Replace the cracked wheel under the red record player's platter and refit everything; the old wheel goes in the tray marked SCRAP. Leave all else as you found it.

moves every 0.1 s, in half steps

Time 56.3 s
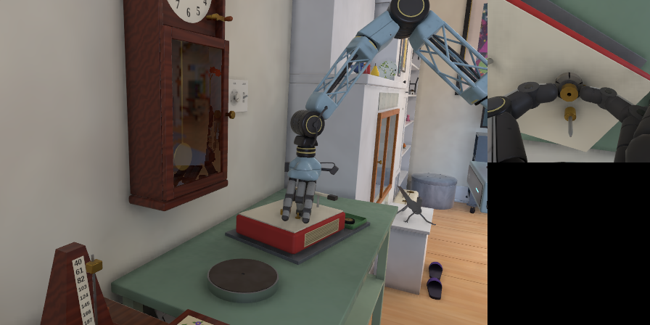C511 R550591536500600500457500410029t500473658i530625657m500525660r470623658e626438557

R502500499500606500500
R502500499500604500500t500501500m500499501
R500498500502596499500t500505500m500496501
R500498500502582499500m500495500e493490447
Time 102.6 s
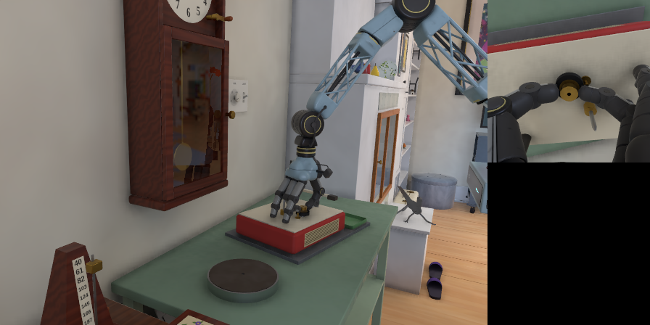C511 R550591536500600501424500435026t500474657i530600674m500524660r470598675e625436549

R500500500497394499500i500514491m500501500r500514492
R500500500498394501500i500516490r500516490
R500498500498396501500i500516489r500516489
R500500500500398500500i500512491r500512491
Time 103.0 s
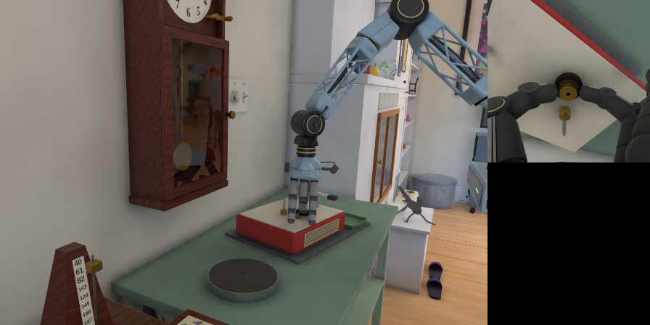C511 R550591536500600500489500401028t500473657i530616664m500525660r470613665e627439560

R500500500500398500500t500500501i500508493r500509494
R499500498498400501500t500501501i500506495m500499500r500508494
R500500500498406501500t500504501m500496500
R500500500498416501500t500505500m500495500
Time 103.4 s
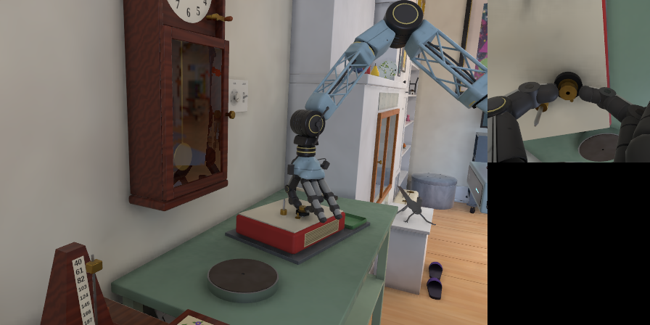C511 R550591536500600500557500418026t500474658i530625657m500524660r470624658e628445571

R499500498500442500500m500495500
Rt500504500m500495500
R500500500500496500500t500500499i500499501m500498499r500501499
Rt500502498i500496504m500495497r500498502
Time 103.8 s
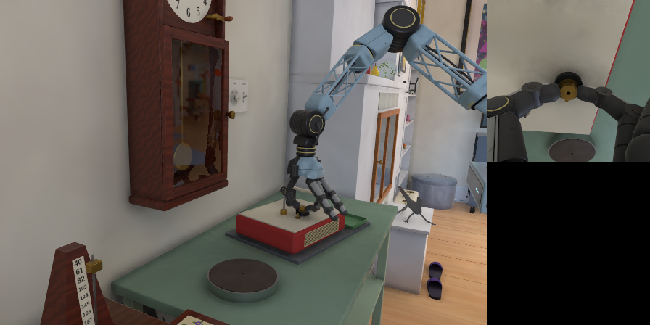C511 R550591536500600500577500436020t500477658i530625657m500520661r470623658e628447575

Rt500504497i500491507m500491495r500493506
R500500500500524500500i500491507r500491508
R500500500500554500500t500506498i500492506m500490496r500490508
R500498500500580500500i500492506r500492506
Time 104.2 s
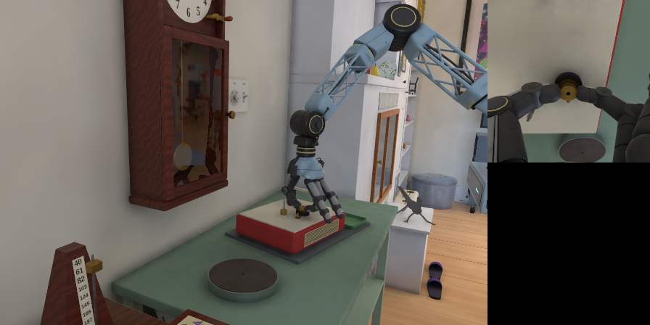C511 R550591536500600500564500423019t500477657i530616664m500519659r470614666e628445572

R500498500502594499500i500492505r500493505
R501498502502600499500i500492505r500496503
R500500500502602499500i500492505
R503500501500604500500i500492505
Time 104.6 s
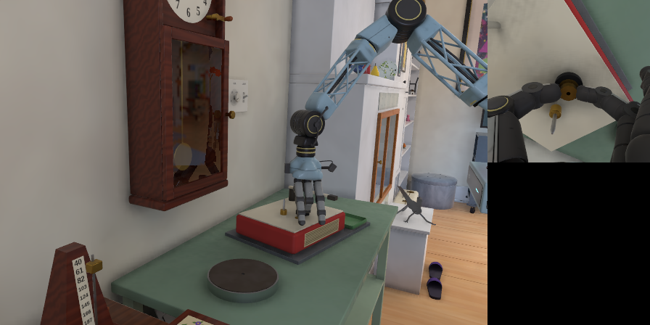C511 R550591536500600500500500400018t500478658i530606671m500519660r470609670e627440562

R503500501500604500500i500492505
R503500501502606499500
R501500502502606499500
R503500501502604499500
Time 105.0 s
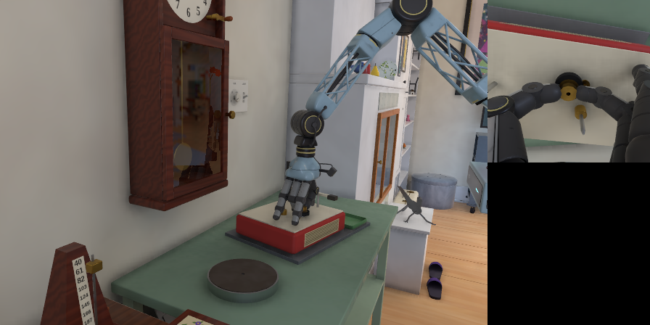C511 R550591536500600500431500428018t500478658i530599675m500519660r470608670e625437551

R503500501502594499500
R502500499502578499500t500503498m500493497e493490452
R500500500500544500500t500501499m500498499
Rt500499500m500500501
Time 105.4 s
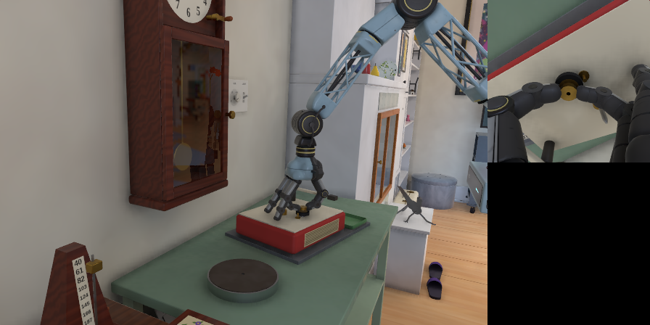C511 R550591536500600500403500474019t500477658i530598675m500519660r470608670e624435542

R500500500500500500500m500501500
R500500500500492500500t500499500
R500500500500466500500t500499500m500501500
R500500500500436500500t500496500m500503500
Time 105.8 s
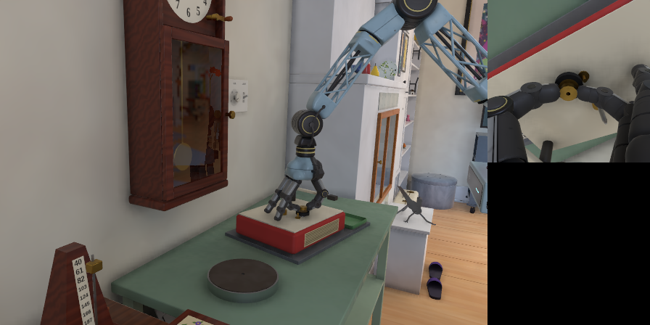C511 R550591536500600500406500466022t500476658i530598675m500521660r470608670e624435544

R500500500500410500500t500495500m500504500
R500500500498398501500m500504499
R500500500498394501500t500499500i500508496r500505497
R500500500498394501500i500515491m500501500r500511492
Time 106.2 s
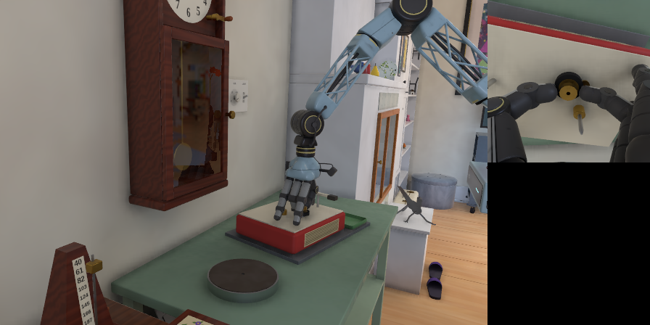C511 R550591536500600500449500414030t500472658i530600675m500525660r470609670e626437554

R499500498500396500500i500514491r500511492
R500500500500398500500i500516488r500511491
R500500500498398501500i500513490
R500500500498398501500i500510492
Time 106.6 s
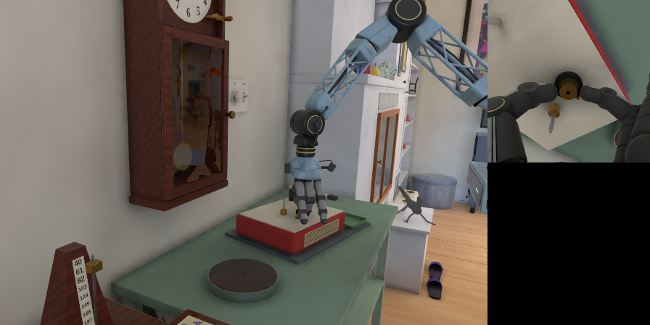C511 R550591536499600500521500402030t500472658i530619662m500525660r470619662e627441565

R500500500500404500500t500504500i500505495m500496500r500505495
R499500498500414500500t500505500m500495500
R500500500499436498500m500495500
R501500502498468501500t500504500m500495500
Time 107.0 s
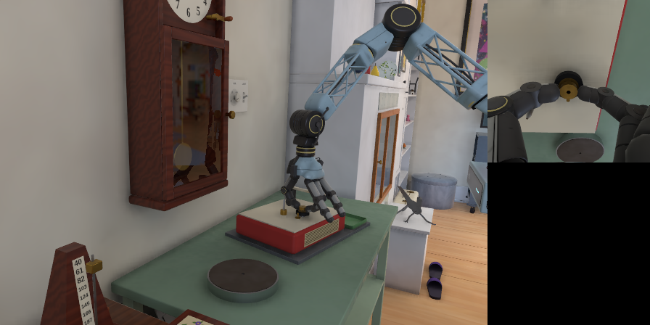C511 R550591536500600500574500432022t500476658i530624657m500522660r470619662e628446574

Rm500500499
R500500500500502500500t500498500m500499499
R500500500499518498500t500500499i500498502m500495498r500504496
R500500500500548500500t500503497i500495504m500491496r500501500
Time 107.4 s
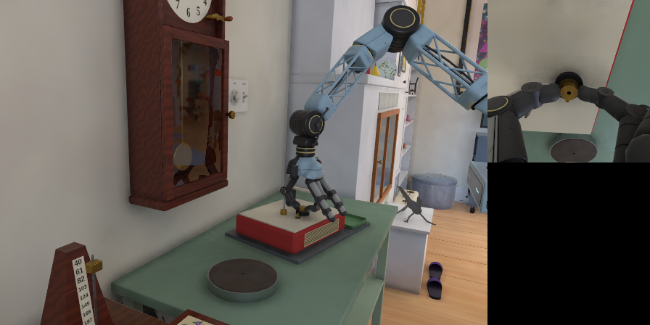C511 R550591536500600500573500432022t500476658i530624657m500521660r470619662e628447574

R500498500502576499500t500505497i500492506m500490495r500496503
R500500500502592499500i500492506r500494505
R498500501500600500500t500505498i500492506m500491496r500492506
R501498502500602500500i500492505r500492506
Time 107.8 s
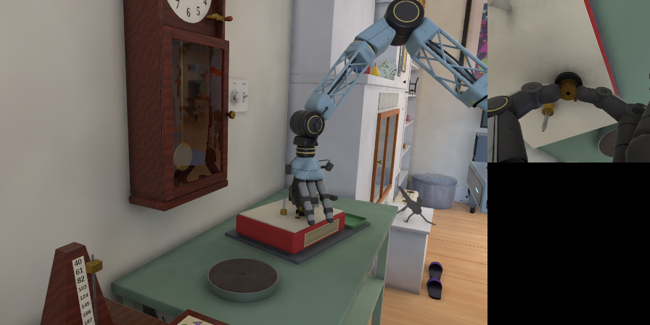C511 R550591536500600500521500402019t500477657i530615664m500519659r470614666e627442565

R501498502502602499500i500492505r500493504
R501500502502604499500i500492505r500496503
R502500499502606499500
R502500499502606499500i500494504r500496502
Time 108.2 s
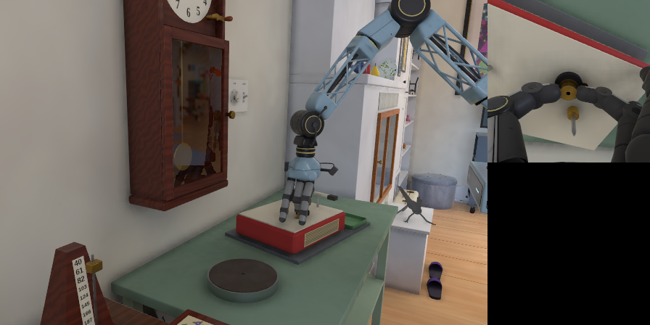C511 R550591536500600500449500414019t500477657i530606670m500519659r470608670e625438554

R502500499502604499500i500494504r500499500
R502500499500596500500i500494504r500501499
R502500499500582500500t500504498m500493497e495490451
R502500499502552499500t500501499i500500499m500497499r500503498
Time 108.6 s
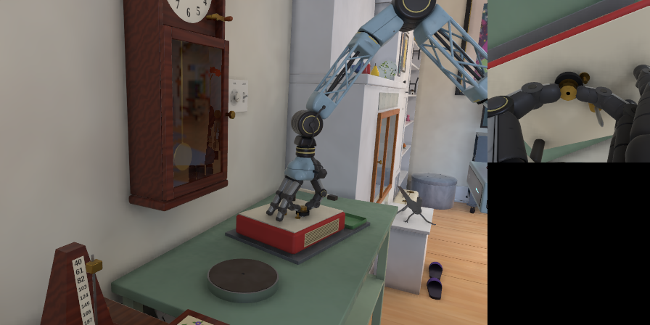C511 R550591536500600500406500466019t500477657i530600674m500519659r470602674e624435544

Rt500499500i500504497m500500501r500501499
Rm500501500
Rt500499500
Rt500499500m500501499r500505497
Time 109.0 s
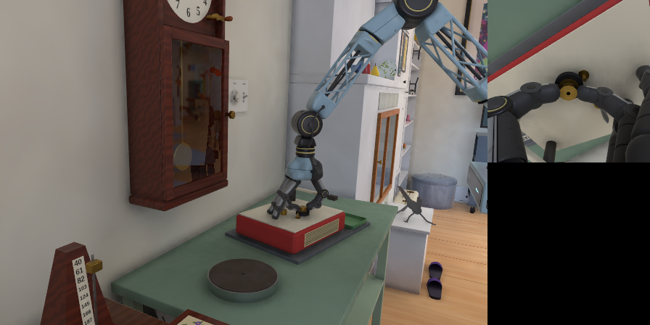C511 R550591536500600500403500475022t500476657i530603671m500521660r470598676e624435541

Rt500497500i500503499m500503500r500509495
Rt500496500m500504500
Rt500497500i500502499
R500498500498488501500t500499500i500509494r500509494
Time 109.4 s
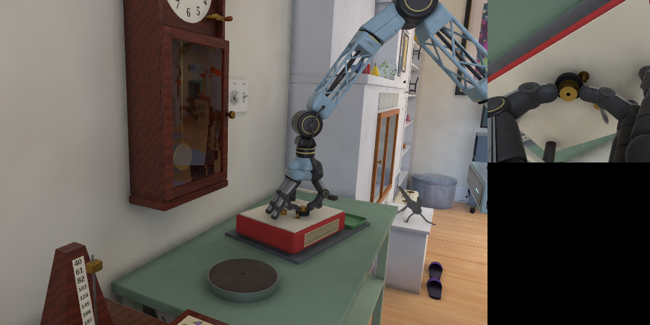C511 R550591536500600500403500475028t500473657i530606670m500524660r470605673e624435541

R500498500498460501500i500513491r500514490
R501500502500430500500i500515490r500511492
R501500502500408500500i500511492
R500500500498396501500i500506495r500506495
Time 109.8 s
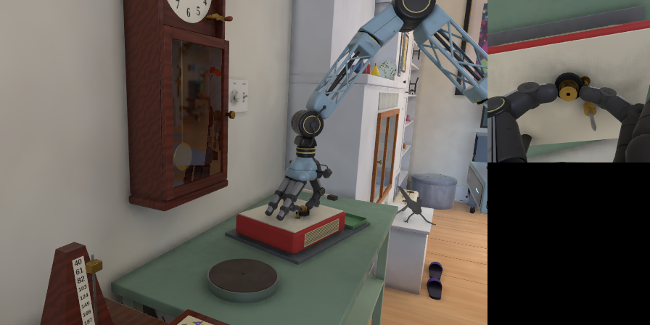C511 R550591536500600501423500436029t500473657i530622659m500525660r470616665e625436548

R500500500498394501500i500502498r500508493
R500500500498394501500i500503497
R500500500498396501500r500505496
R500500500498398501500
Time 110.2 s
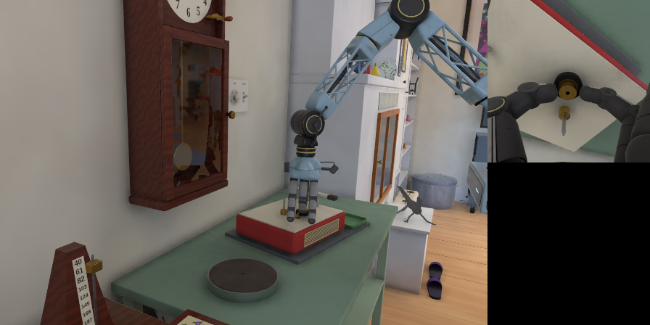C511 R550591536499600500489500401029t500473657i530622660m500525660r470623658e626439559

R500500500500398500500
R497500499500398500500i500503497
R500500500500406500500t500504500m500496500
R498500501498416501500t500505500m500495500
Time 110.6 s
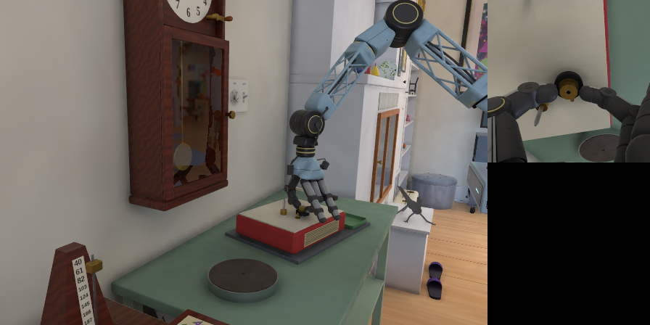C511 R550591536500600500557500418028t500473657i530621660m500524660r470625657e627444570

R500500500498444501500
R500500500500476500500m500495500
Rt500498500m500498499
Rt500500499i500502499m500495497r500498502
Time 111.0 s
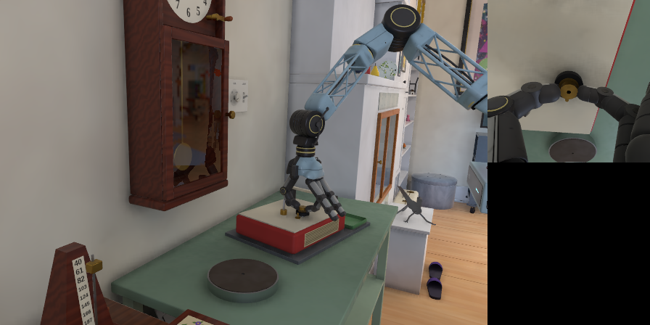C511 R550591535500600500576500435022t500476658i530621660m500521660r470625657e628446574

R501500502500522500500t500503498i500497502m500492496r500494505
R501500502500554500500t500505498i500493506m500491496r500492507
R501500502500580500500t500505498i500492506m500491496r500492506
R501500502500596500500t500505498i500492506r500492506
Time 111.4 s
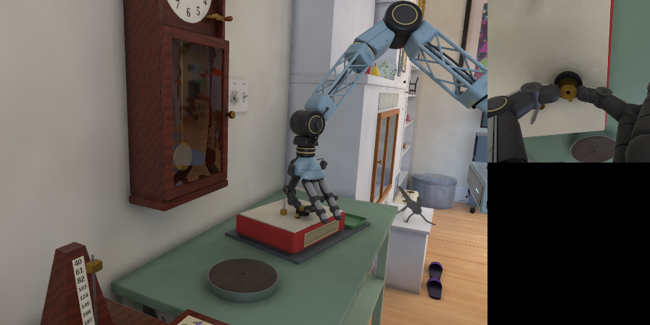C511 R550591536500600500552500414020t500477657i530616664m500520659r470617663e627444569

R501500502500602500500i500492506r500492506
R501500502502604499500t500505498i500492505r500492505
R503500501502604499500i500493505m500491497r500492505
R502500499500606500500i500497502r500494504
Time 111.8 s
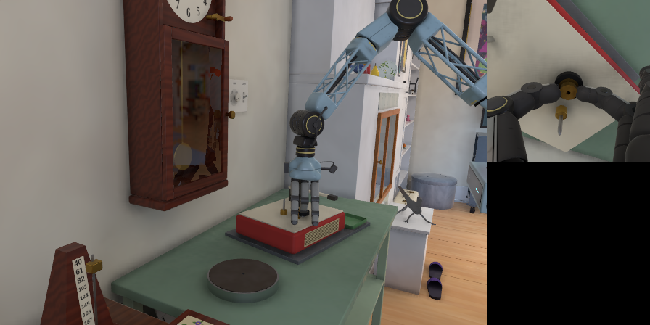C511 R549591536500600500482500402020t500477657i530607671m500520659r470607670e626439558

R503500501500606500500i500497502r500493504
R502500499500608500500i500501499
R502500499502606499500r500497501
R504500498502596499500r500497501
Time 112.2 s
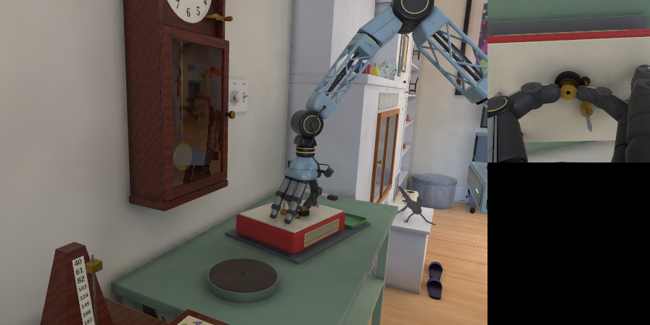C511 R550591536500600500419500441019t500477657i530603674m500520660r470601674e625436548

R502500499502578499500t500504499i500504498m500494498
R502500499500546500500t500501499i500501499m500498499r500500501
Rt500499500i500499500m500500499r500502500
Rm500501500
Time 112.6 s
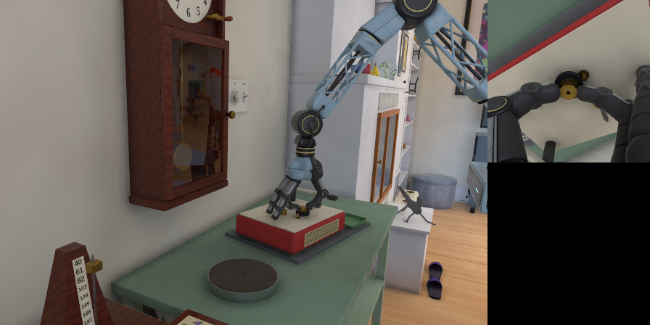C511 R550591536500600500403500474021t500476657i530603673m500521660r470601674e624435543

R502500499500492500500t500499500
R502500499500466500500t500499500i500501500m500501500
R502500499500436500500t500497500i500503498m500503500r500503498
R500500500500412500500t500497500m500503500
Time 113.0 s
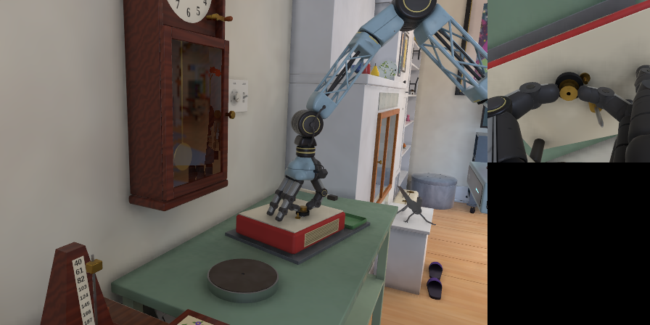C511 R550591536500600500412500453025t500475657i530605672m500523660r470602674e625435546

R500500500498398501500t500498500r500502498
R500500500498394501500i500507495r500510493
R500500500498394501500t500500501i500517489r500516489
R499498498500396500500i500516489r500515489
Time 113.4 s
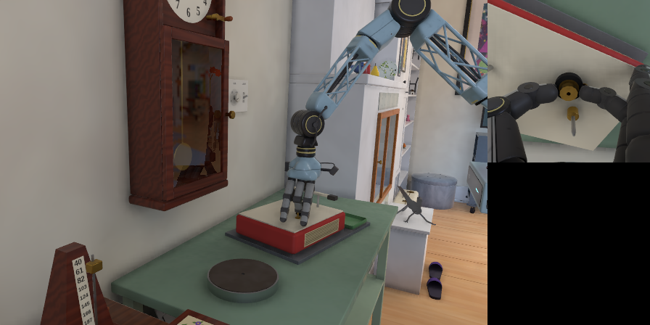C511 R550591536500600500467500406029t500473657i530604673m500525660r470611667e626438557

R500500500500398500500i500520485r500512491
R500500500498398501500i500513490r500507494
R500500500498398501500r500505496
R500500500498404501500t500504500i500507494m500497500
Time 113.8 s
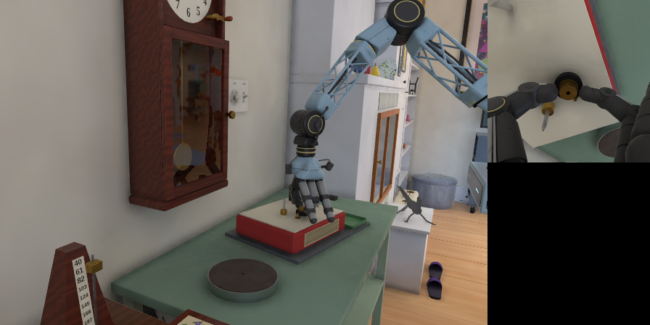C511 R550591536500600500539500408029t500473658i530621660m500525660r470623658e627443568

R499500498500412500500t500505500m500495500r500501499
R500500500500436500500m500495500
R500500500500470500500t500504500m500495500
R500500500t500499499m500498499
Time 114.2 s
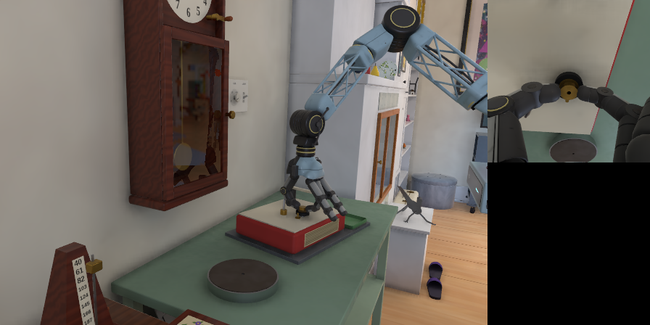C511 R550591536500600500576500435021t500477658i530625657m500521660r470622659e628447575

Rt500501498i500498502m500495497r500500499
Rt500503497i500493506m500492495r500496503
R500500500500516500500t500504498i500491508m500491496r500493506
R500500500500546500500t500505498i500491507m500491496r500493505
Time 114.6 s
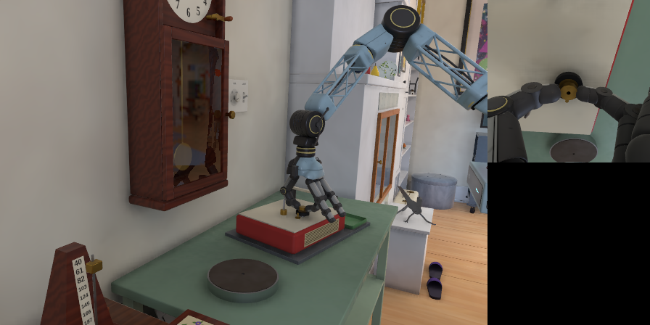C511 R550591536500600500574500432019t500477657i530619662m500519659r470615665e628446574

R500498500500576500500i500492506r500495504
R500500500500592500500i500493505r500496503
R501500502500600500500t500505499i500497502m500491497r500494504
R501500502502602499500t500505498r500497502
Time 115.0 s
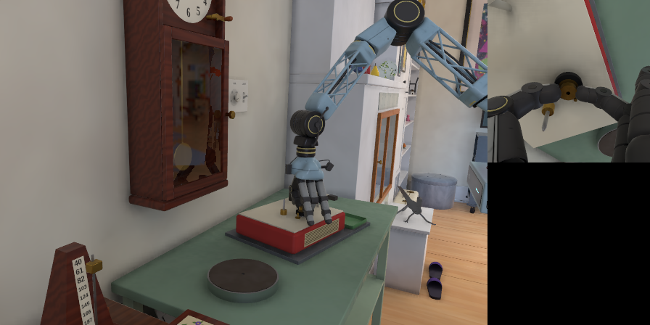C511 R550591536499600500521500402018t500477657i530607671m500519659r470609669e627442565

R501498502502602499500
R500500500502604499500m500491496r500499501
R503500501500606500500
R503500501500606500500
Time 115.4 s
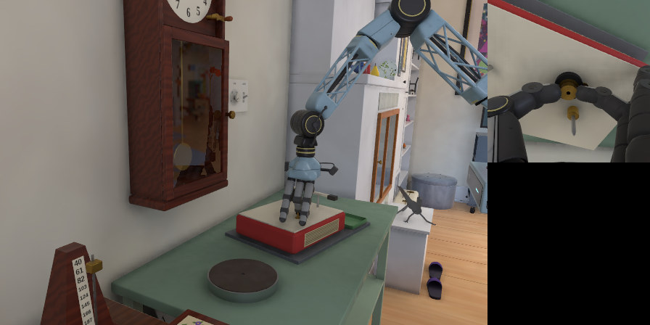C511 R550591536500600500449500414018t500478657i530606672m500519660r470607671e626438554

R503500501502606499500r500501499
R502500499502596499500
R502500499502582499500t500504499i500502499m500492497r500501499e493490450
R502500499500550500500t500502500i500501500m500497499
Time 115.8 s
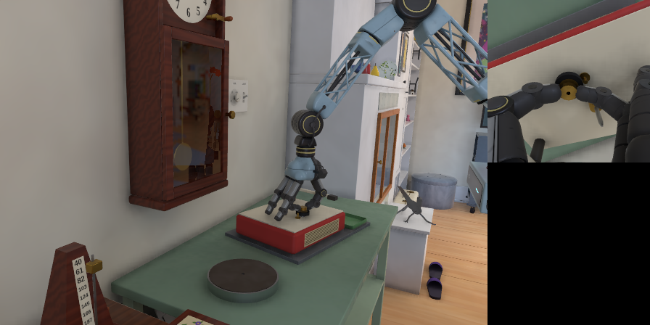C511 R550591536500600500406500466018t500478657i530605672m500519660r470607670e624435544

R502502499500520500500t500499500m500500501r500499501
Rm500501500
R500502500500494500500m500501500
R500502500500470500500t500499499
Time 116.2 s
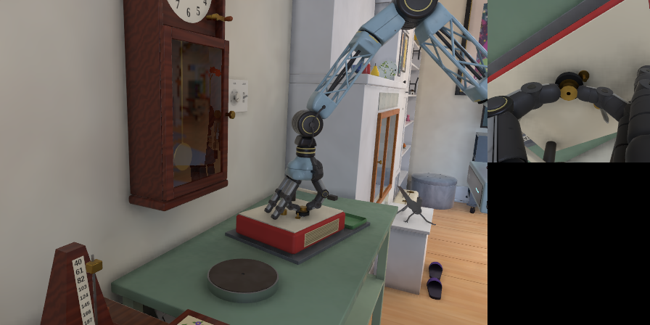C511 R550591536500600500403500474021t500476657i530605672m500521660r470607671e624435543

R500500500500440500500t500497500i500502499m500503500r500501500
R500500500500414500500t500496500m500504500
R500500500500400500500t500496500m500504499
R500500500498394501500i500503498m500502499r500503498
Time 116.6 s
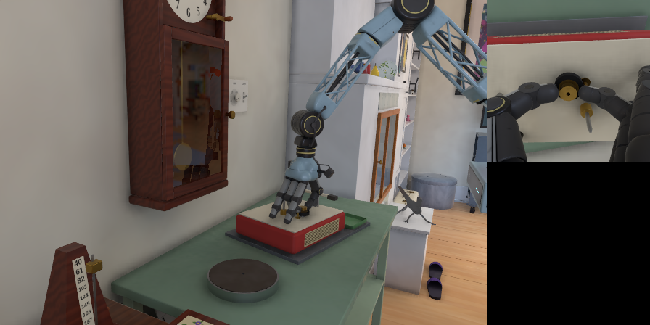C511 R550591536500600501431500427028t500473657i530607671m500524660r470607671e625436550

R500500500498394501500t500500501i500510493m500501500r500510493
R500498500498396501500r500509493
R500500500500398500500i500508494r500506495
R500500500500398500500i500506495r500505496
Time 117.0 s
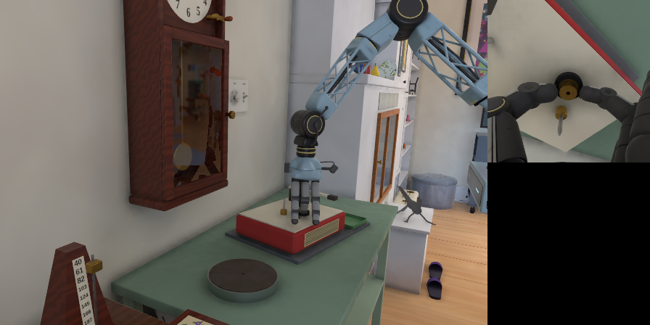C511 R550591536499600500500500400029t500473658i530616665m500525660r470612667e626440561

R500500500497398499500i500505495r500507495
R500500500497402499500t500503500i500508493m500497500r500513489
R498500501498412501500t500505500m500495500
R499500498501430502500m500495500
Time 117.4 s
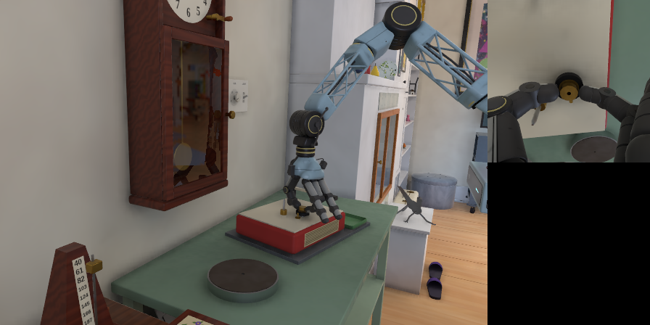C511 R550591536500600500564500423025t500475658i530620661m500523660r470622660e628445572

R500500500500462500500t500504500m500495500
Rt500498500m500499500
Rt500500499i500501499m500497498r500499501
R500500500500514500500t500502498i500498502m500493497r500494505
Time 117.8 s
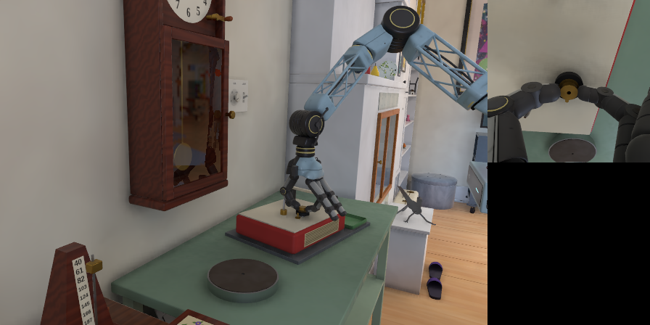C511 R550591536500600500576500435022t500476658i530622659m500521660r470624657e628447575

R500500500500542500500t500505497i500493505m500491495r500493506
R500500500500570500500i500491507r500492506
R500498500502590499500t500505498i500492506m500490496r500492506
R501498502502598499500i500496503r500492506
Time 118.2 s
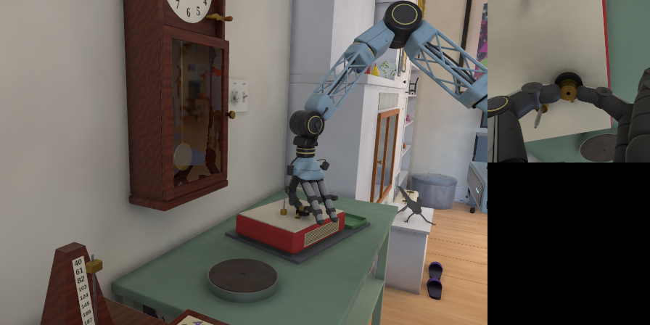C511 R550591536500600500542500409019t500477657i530610669m500519659r470616664e627443568

R501498502502602499500i500499501r500492505
R501500502500602500500m500491496r500492505
R501500502502604499500i500499500r500492505
R503500501502604499500r500492505
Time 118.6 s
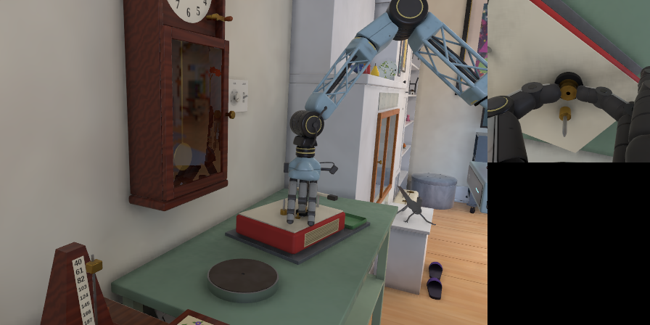C511 R550591536500600500470500405019t500477657i530608670m500519660r470606670e626439558

R502500499502606499500i500499501r500492505
R503500501503606501500i500495503r500492504
R502500499502598499500
R502500499502586499500i500498501m500492496r500497501
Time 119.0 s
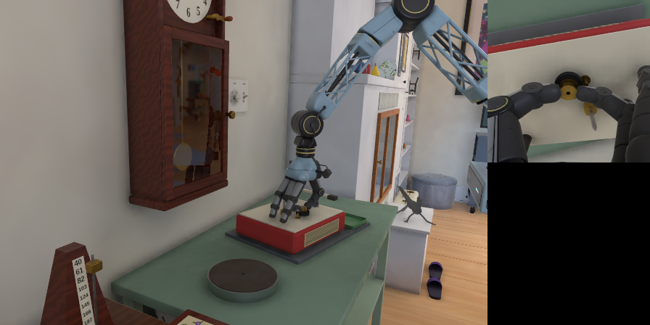C511 R550591536500600500413500451018t500477657i530604673m500519660r470597676e624436547

R502500499500558500500t500502499i500502499m500496498r500501500
Rt500499500i500504498m500500501r500503499
R502500499500504500500m500501500
Rt500499500
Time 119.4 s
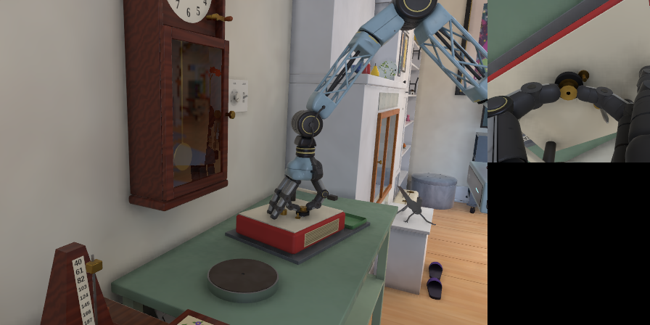C511 R550591536500600500403500475021t500476657i530607671m500521660r470598675e624435543

Rt500499500m500501500
Rt500498500m500502500
Rt500496500m500503500
Rm500503499
R500500500500492500500t500498500
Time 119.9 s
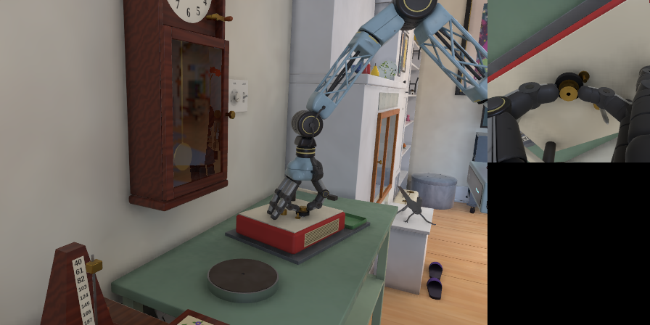C511 R550591536500600500403500474027t500473657i530607671m500523660r470599675e624435543

R500500500500466500500i500505496m500501500r500508496e502500508
R500500500500436500500i500510493r500515491
R500500500498412501500r500519487
R500500500498400501500t500500501i500509493r500516488
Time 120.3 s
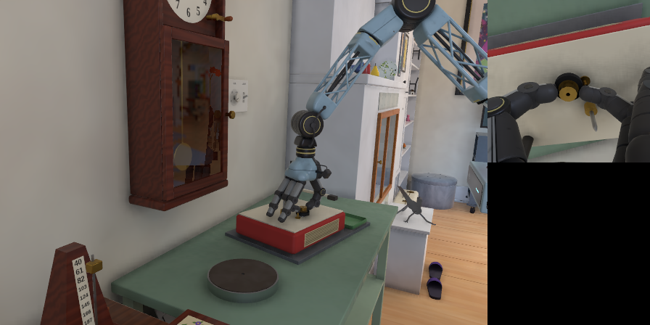C511 R550591535500600500421500439029t500473657i530612667m500525660r470612667e625436548

R501500502498394501500i500511490r500512491
R500498500500392500500r500507494
R500498500500394500500i500510492
R500500500498398501500i500507494r500502498
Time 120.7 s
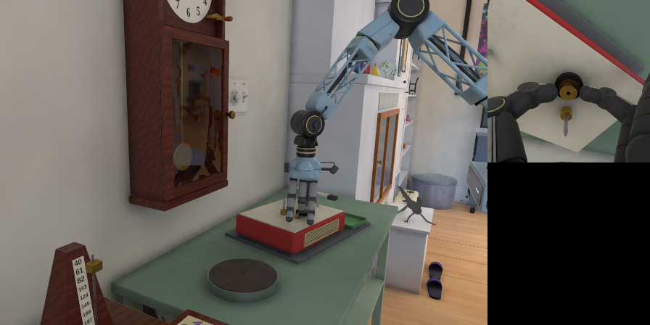C511 R550591536500600501486500401029t500472658i530618663m500525660r470623658e626439559

R500500500498400501500i500506494
R498500501498400501500i500505496
R500500500500404500500t500504500m500497500
R500500500500412500500t500505500i500504496m500495500
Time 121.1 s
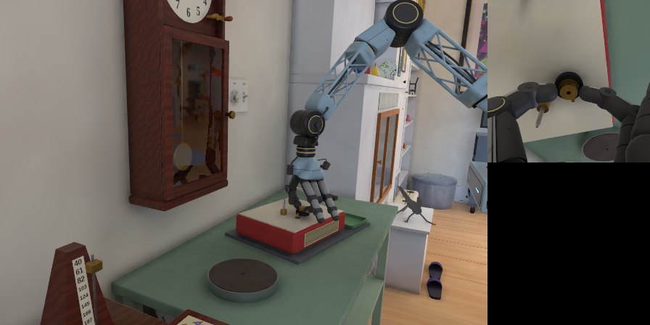C511 R550591536500600500554500416028t500473658i530622660m500524660r470624657e627444570

R500500500500436500500t500505500
R500500500498470501500t500504500m500495500
R500500500500492500500t500500499i500503497m500498499
Rt500501498i500501499m500494497r500495504
